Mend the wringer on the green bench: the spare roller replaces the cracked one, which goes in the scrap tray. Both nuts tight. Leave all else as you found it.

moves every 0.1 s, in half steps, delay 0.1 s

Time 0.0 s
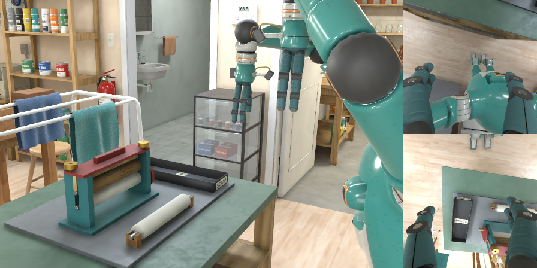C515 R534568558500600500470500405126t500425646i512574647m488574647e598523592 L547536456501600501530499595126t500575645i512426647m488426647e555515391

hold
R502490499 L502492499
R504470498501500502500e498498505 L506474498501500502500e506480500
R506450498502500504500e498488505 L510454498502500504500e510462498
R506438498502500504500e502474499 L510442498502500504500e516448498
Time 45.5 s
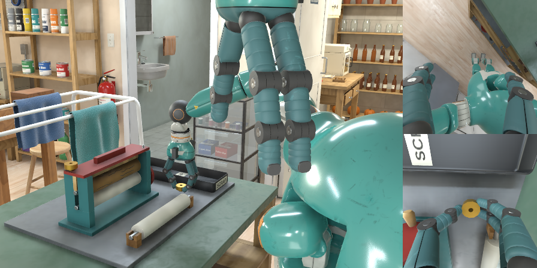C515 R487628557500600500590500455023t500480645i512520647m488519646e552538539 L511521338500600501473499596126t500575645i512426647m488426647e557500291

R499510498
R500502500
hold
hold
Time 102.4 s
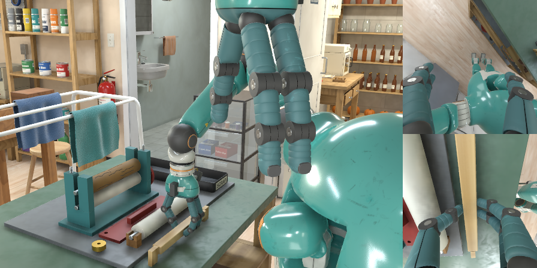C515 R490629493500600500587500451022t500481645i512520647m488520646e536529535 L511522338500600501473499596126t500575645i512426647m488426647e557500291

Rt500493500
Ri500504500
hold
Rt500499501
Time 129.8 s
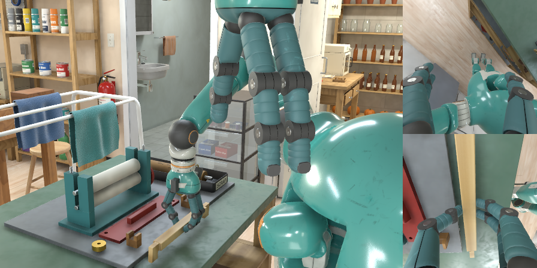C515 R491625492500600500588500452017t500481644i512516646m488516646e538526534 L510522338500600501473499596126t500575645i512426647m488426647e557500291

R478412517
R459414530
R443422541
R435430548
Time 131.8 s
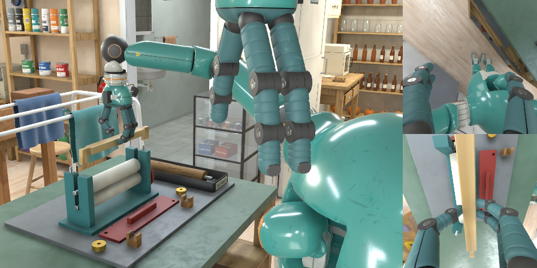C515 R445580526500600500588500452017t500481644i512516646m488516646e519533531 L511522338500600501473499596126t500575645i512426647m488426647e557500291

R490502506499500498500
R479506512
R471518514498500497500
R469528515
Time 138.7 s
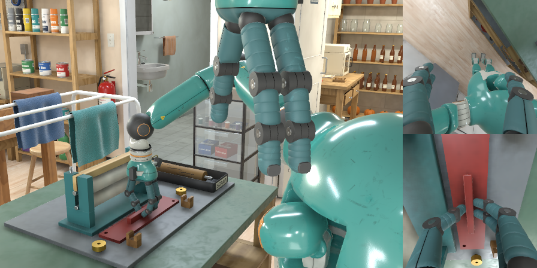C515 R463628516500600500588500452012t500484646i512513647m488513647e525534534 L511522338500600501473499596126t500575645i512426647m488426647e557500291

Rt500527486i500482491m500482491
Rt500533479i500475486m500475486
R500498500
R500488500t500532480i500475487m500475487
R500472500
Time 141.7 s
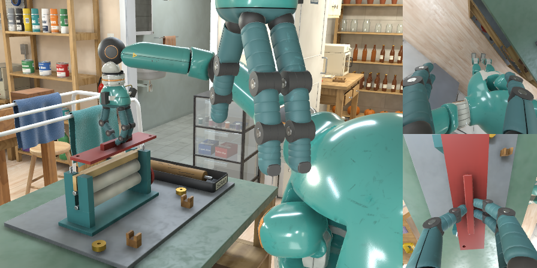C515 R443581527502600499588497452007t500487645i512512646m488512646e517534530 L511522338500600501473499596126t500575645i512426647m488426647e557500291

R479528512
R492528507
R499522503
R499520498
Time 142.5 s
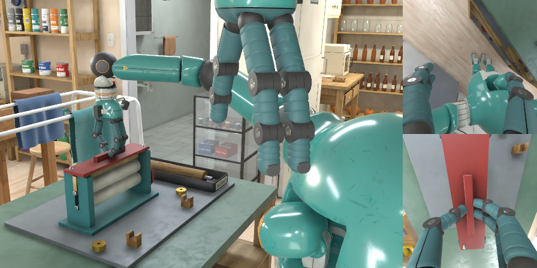C515 R439591530503600498588497452007t500488645i512512646m488512646e512537529 L510522338500600501473499596126t500575645i512426647m488426647e557500291

R502502499
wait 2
R500504500t500524487i500480490m500480490
Rt500509496i500493497m500493497
Rt500499500i500501500m500501500
R500500500t500498500i500502500m500502500
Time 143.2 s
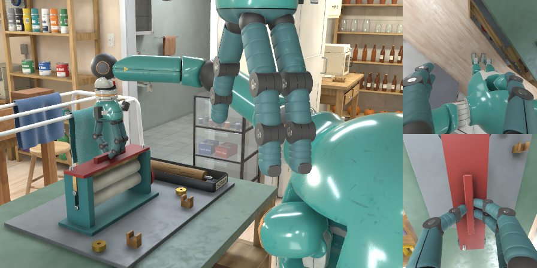C515 R439591530503600498588497452009t500487645i512513646m488513646e512537529 L511522338500600501473499596126t500575645i512426647m488426647e557500291

R500490500t500497500i500503500m500503500
R501478502t500496500i500504500m500504500
R513462507501500502500t500487500i500512500m500512500
R529456516t500485500i500515500m500515500
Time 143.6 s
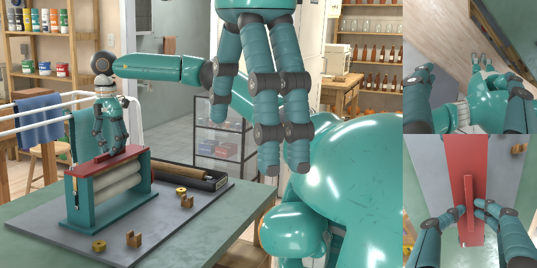C515 R439588530503600498588497452017t500483645i512516646m488516646e512537529 L510522338500600501473499596126t500575645i512426647m488426647e557500291

R557470532i500513500m500513500
R581488546t500493500
R591498552500500500500
R593500551
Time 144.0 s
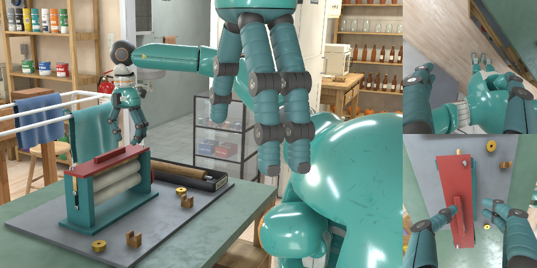C515 R453583537502600499588498452044t500469645i512530647m488530647e523532532 L511522338500600501473499596126t500575645i512426647m488426647e557500291

R593502551e591470506
R591506552500500500500e586476502
R585526549e575480499
R577548544500500500500e564484496
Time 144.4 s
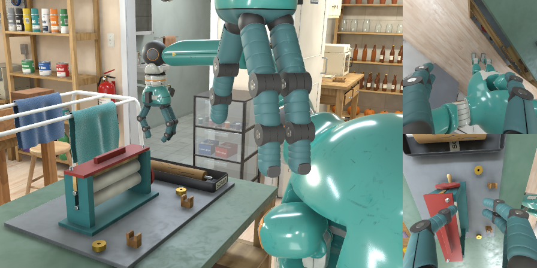C515 R472584548501600499588499452046t500468645i512531647m488531647e543525534 L511522338501600501473499596126t500575645i512426647m488426647e557500291

R557572532e540494498
R537592521e518502499
R522600515501500502500e501506502
R519602513e490510503
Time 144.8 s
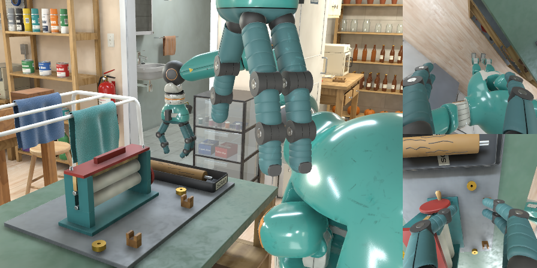C515 R484601554501600499588498452046t500468645i512531647m488531647e552523534 L511522338500600501473499596126t500575645i512426647m488426647e557500291

R517592509e485512506
R516584507
R510558506
R506534503
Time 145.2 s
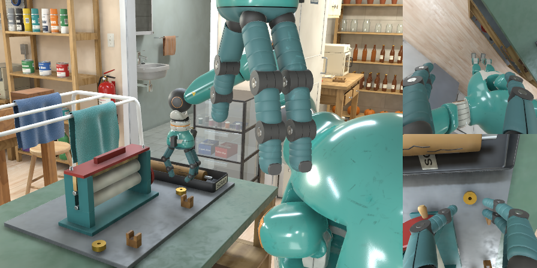C515 R487620556501600499588499452046t500468645i512531647m488531647e549525535 L511521338500600501473499596126t500575645i512426647m488426647e557500291

R504516503
R502508499501500502500
R500502500
hold
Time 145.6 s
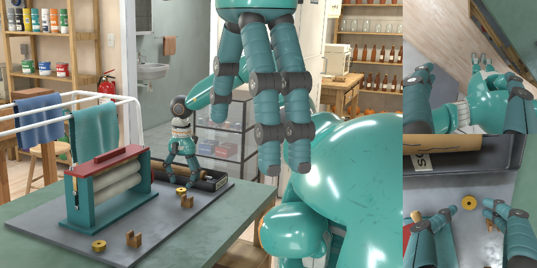C515 R488623557500600500588500452046t500468645i512531647m488531647e548526535 L511522338500600501473499596126t500575645i512426647m488426647e557500291

hold
hold
R498506501
R498514501
R498526501
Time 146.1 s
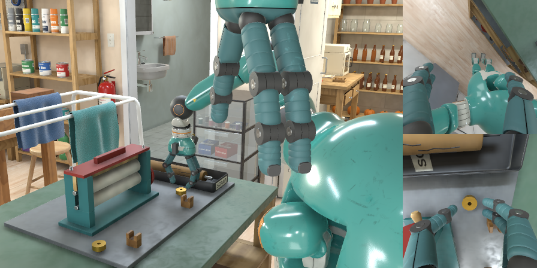C515 R488624557500600500588500452046t500468645i512531647m488531647e547526535 L511522338500600501473499596126t500575645i512426647m488426647e557500291

R498530501
R497526499
R498518501
R500510500
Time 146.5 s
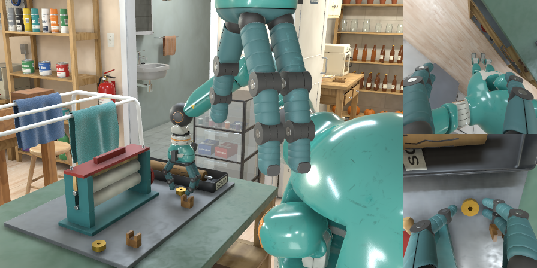C515 R487630557500600500588500452046t500468645i512531647m488531647e544528535 L511522338500600501473499596126t500575645i512426647m488426647e557500291

hold
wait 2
Rt500504500i500495500m500495500
hold
Rt500504500i500495500m500495500
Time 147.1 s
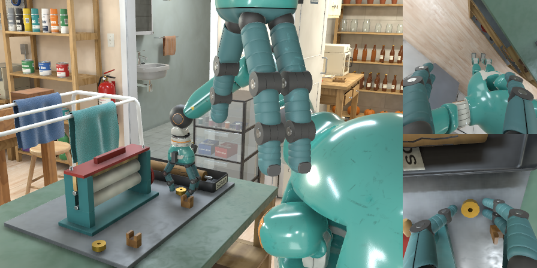C515 R487631557500600500588500452045t500469645i512530647m488530647e543528535 L511522338500600501473499596126t500575645i512426647m488426647e557500291

Rt500504500i500495500m500495500
Rt500504500i500495500m500495500
Rt500504500i500495500m500495500
Rt500504500i500495500m500495500
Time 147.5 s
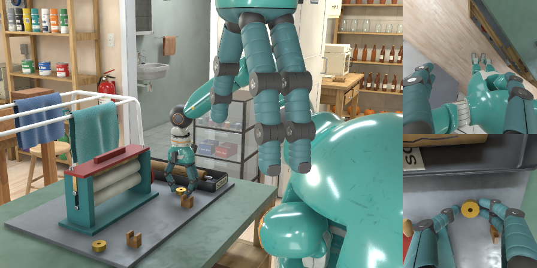C515 R487631557500600500588500452033t500474645i512524647m488524647e543528535 L511522338500600501473499596126t500575645i512426647m488426647e557500291

Rt500504500i500495500m500495500
Rt500499500i500495500m500499500
Rt500511496i500491497m500491497
Rt500524490i500482493m500481493
Rt500534483i500476489m500474489
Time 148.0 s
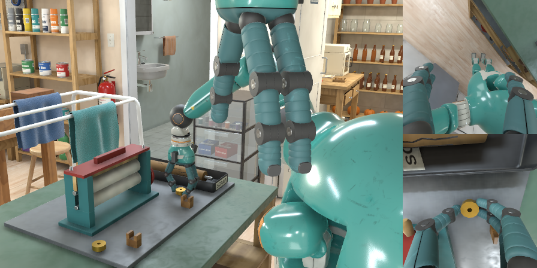C515 R487630557500600500588500452027t500476645i512519647m488520647e543528535 L511522338500600501473499596126t500575645i512426647m488426647e557500291

R500492500i500476489
R500480500t500532483i500474488m500474488
R500458500
R500432500500498500500t500531484e535488496
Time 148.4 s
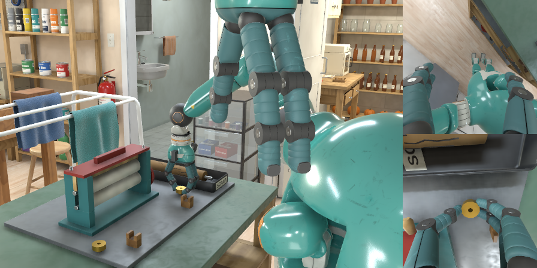C515 R487629557500600500588500452023t500479644i512519646m488519646e544527535 L511522338500600501473499596126t500575645i512426647m488426647e557500291

R498412501500478500500e541488495
R496404500500444500500e536492496
R493408499500414500500e529496498
R491418500500396500500e519500501
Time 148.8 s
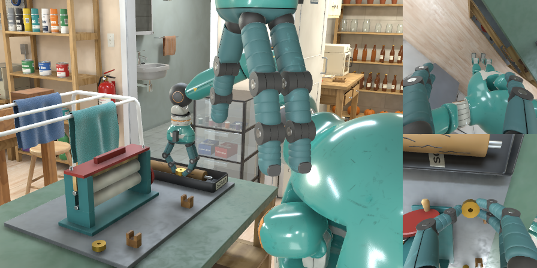C515 R487612557500600500595500469023t500479644i512519646m488519646e552525534 L511522338500600501473499596126t500575645i512426647m488426647e557500291

R489426501500388500500e510504501
R490432499500386500500e504508503
R486438499500386500500e497508504
R479442500500386500500e489508504
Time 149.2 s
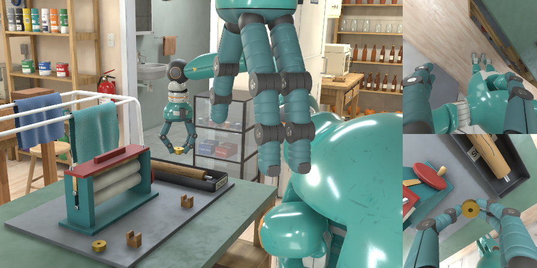C515 R485595557500600500588500547023t500479644i512519646m488519646e555526534 L510522338501600501473499596126t500575645i512426647m488426647e557500291

R472452500502386499500e475510505
R464462497500386500500e466512505
R453470499500386500500e456512504
R447478500500386500500e446510503
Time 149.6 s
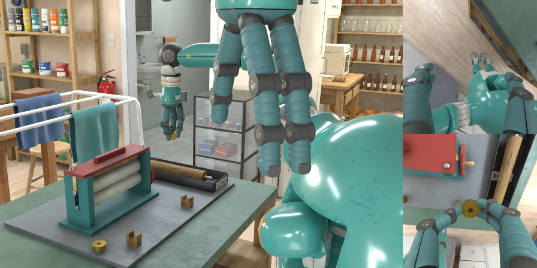C515 R479585557500600500524500597023t500479644i512519646m488519646e550528535 L511522338501600501473499596126t500575645i512426647m488426647e557500291

R442488498500386500500e440512499
R436494500501388502500
R443500497500408500500
R462500498500438500500
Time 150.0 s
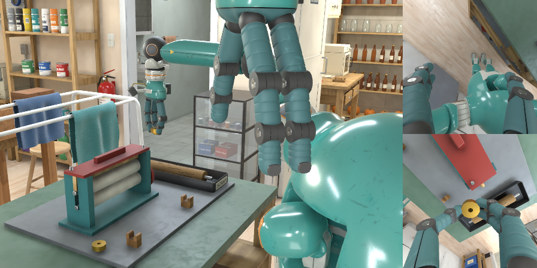C515 R467581557500600500444500583023t500479644i512519646m488519646e538530535 L511522338500600501473499596126t500575645i512426647m488426647e557500291

R479500500501464502500
R491500500501482502500
hold
hold
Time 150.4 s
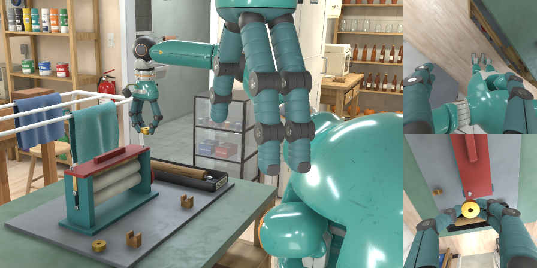C515 R461581557500600500421500561023t500479644i512519646m488519646e532531534 L511521338500600501473499596126t500575645i512426647m488426647e557500291

hold
hold
R498506497
R494516490
R490526487500498500500
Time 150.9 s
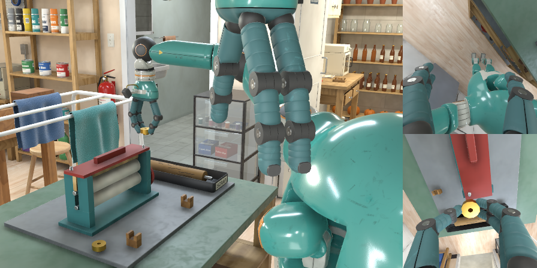C515 R461582556500600500420500560023t500479644i512519646m488519646e532531534 L511522338500600501473499596126t500575645i512426647m488426647e557500291

R490530487
R494526490500500500500
R497520495
R500514500
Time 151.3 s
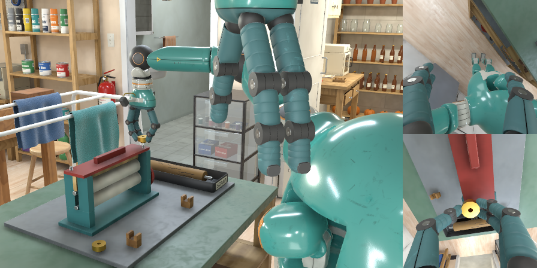C515 R459588554500600500420500560023t500479644i512519646m488519646e531531534 L510522338500600501473499596126t500575645i512426647m488426647e557500291

R500510500
R500506500
hold
hold
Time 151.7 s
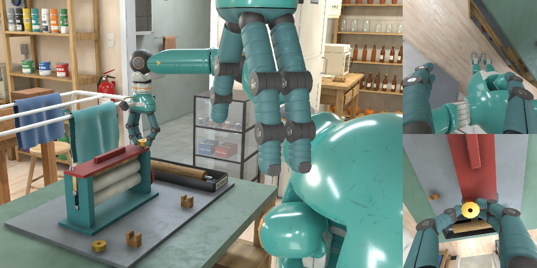C515 R459590554500600500420500560023t500479644i512518646m488519646e531531534 L511521338500600501473499596126t500575645i512426647m488426647e557500291

hold
R499502498500546500500
R499502498499592498500
R497502499499610498500
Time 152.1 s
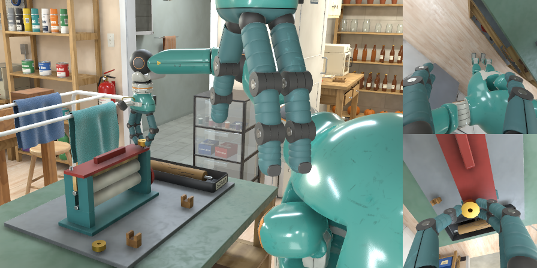C515 R459590554499600500436499577023t500479644i512519646m488519646e531531534 L511522338500600501473499596126t500575645i512426647m488426647e557500291

R497502499499610498500
R499500498498612501500
R497500499498612501500
R497502499500614500500
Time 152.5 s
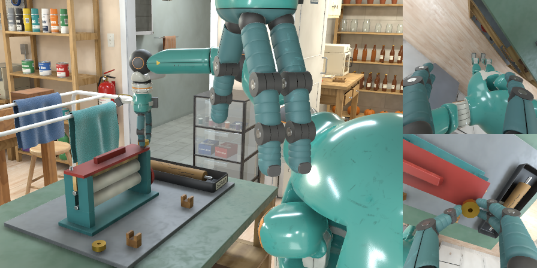C515 R459590554500600500512500599023t500479644i512519646m488519646e531531534 L511522338500600501473499596126t500575645i512426647m488426647e557500291

R497502499500612500500
R497502499498612501500e499506503
R497502499498614501500
R497502499498612501500
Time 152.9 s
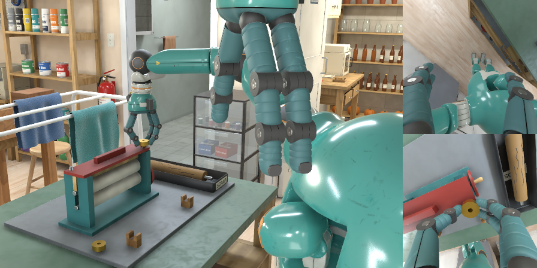C515 R459590554500600500581500558023t500479644i512519646m488519646e531531534 L511521338500600501473499596126t500575645i512426647m488426647e557500291

R497502499500612500500
R497500499500612500500
R498500501498612501500
R498502501498614501500
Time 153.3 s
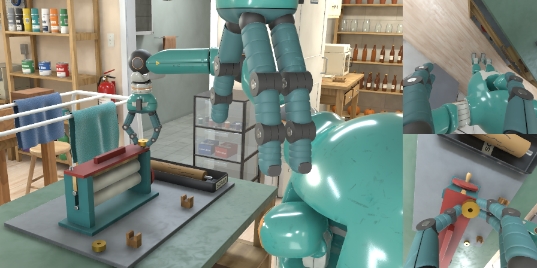C515 R459590554500600501598500480023t500479644i512519646m488519646e530531534 L511522338500600501473499596126t500575645i512426647m488426647e557500291

R498502501500612500500
R497502499500612500500
R499502498501612502500
R500500500501614502500
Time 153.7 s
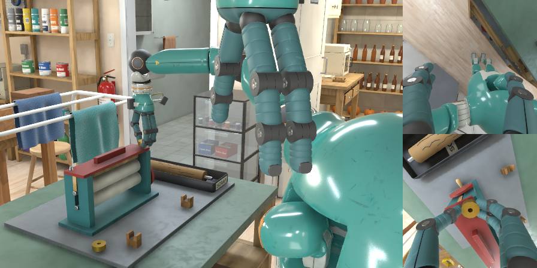C515 R459590554501600500552500414023t500479644i512519646m488519646e530531534 L511522338500600501473499596126t500575645i512426647m488426647e557500291

R500502500500612500500
R498502501500612500500e499506503
R497500499500612500500
R499502498500612500500
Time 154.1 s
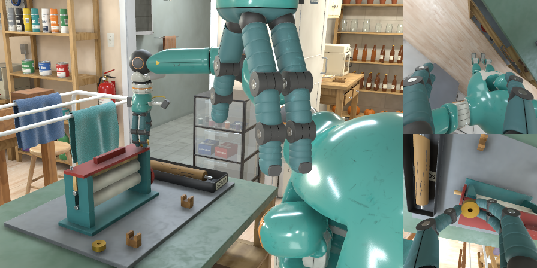C515 R459590554500600500472500404023t500479644i512518646m488519646e531531534 L511521338500600501473499596126t500575645i512426647m488426647e557500291

R499502498500614500500
R499500498500612500500
R499502498500604500500
R500502500500566500500
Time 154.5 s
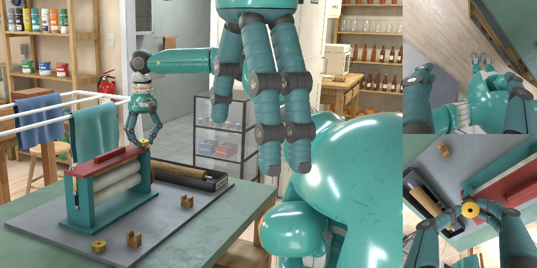C515 R459590554500600500411500455023t500479644i512518646m488519646e531530534 L511522338500600501473499596126t500575645i512426647m488426647e557500291

R500500500500526500500
hold
hold
R500502500502498499500t500524490i500480492m500480493
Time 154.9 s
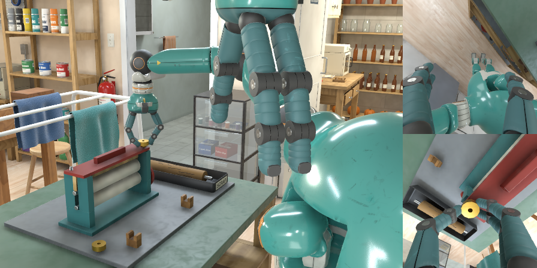C515 R459590554500600500403500474023t500479644i512518646m488519646e531530534 L511522338500600501473499596126t500575645i512426647m488426647e557500291

Rt500508497i500493498m500493498
R500502500499496498500t500499500i500501500m500501500
R500502500499494498500t500498500i500502500m500502500
R500502500500490500500t500497500i500503500m500503500
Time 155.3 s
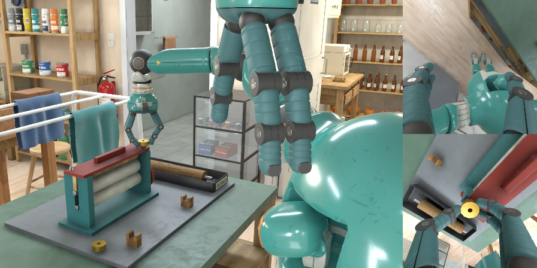C515 R459590554500600500404500472026t500477645i512520646m488520646e531530534 L511522338500600501473499596126t500575645i512426647m488426647e557500291

R500502500500478500500i500503500m500503500
R501500502500442500500t500498500
R498500501500404500500t500499500
R498498501500384500500t500501500i500503500m500502500
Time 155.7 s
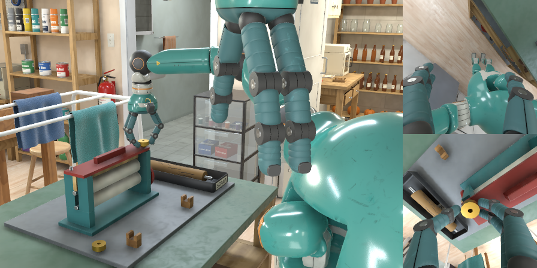C515 R459591554500600500417500444032t500474645i512523646m488523646e531530534 L511522338500600501473499596126t500575645i512426647m488426647e557500291

R498500501500380500500t500500501i500503500m500502500
R500500500501380502500t500499501m500502500
R500500500501382502500m500502500
R498498501500382500500i500501500e501510502
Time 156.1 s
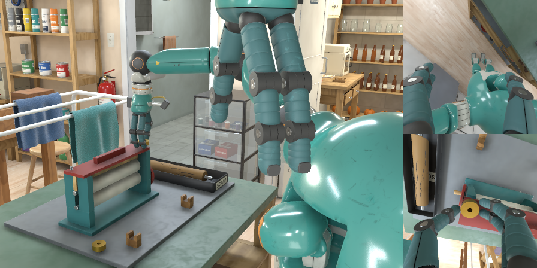C515 R459590554500600500490500401035t500474645i512526647m488525646e531530534 L511522338500600501473499596126t500575645i512426647m488426647e557500291

R497498499500380500500t500499500
R497500499500378500500
R500500500502380499500
R499500498501382502500
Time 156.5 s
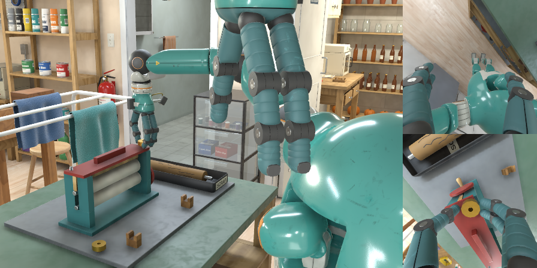C515 R459590554500600500571500429037t500473645i512526647m488526646e530531534 L511521338500600501473499596126t500575645i512426647m488426647e557500291

R499500498501380502500
R500500500500380500500
R500500500500380500500
R501500497500380500500
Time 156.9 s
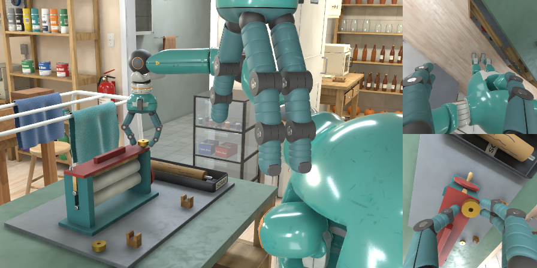C515 R458590554500600500599500510037t500473645i512526647m488526646e530531534 L511522338500600501473499596126t500575645i512426647m488426647e557500291

R502498499500382500500
R502498499500380500500
R500500500501380502500
R500500500501380502500
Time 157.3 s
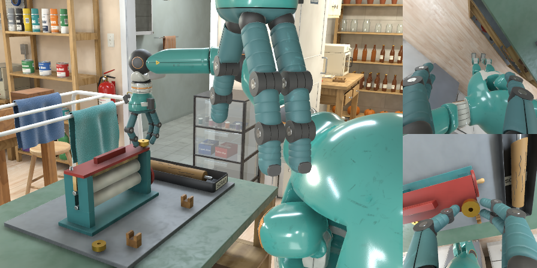C515 R459590554500600500555500583037t500473645i512526647m488526646e530531534 L511522338500600501473499596126t500575645i512426647m488426647e557500291

R502500499500380500500
R502500499500378500500e502508503
R503500501500380500500
R500498500500380500500
